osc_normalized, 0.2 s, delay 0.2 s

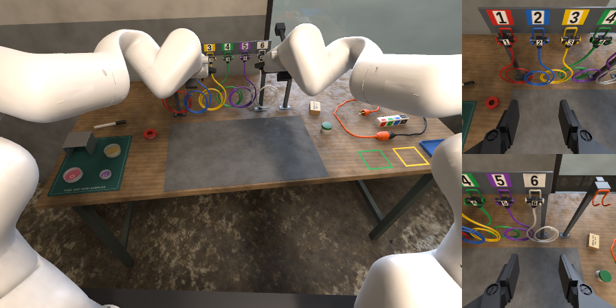R 735 -121 305, 76 10 -64, 14 -99 0, 54. L 693 143 298, 74 10 -67, 13 -99 0, 54. Camera -22 2 704, 68 2 -73, 3 -100 0

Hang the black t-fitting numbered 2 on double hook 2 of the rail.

done
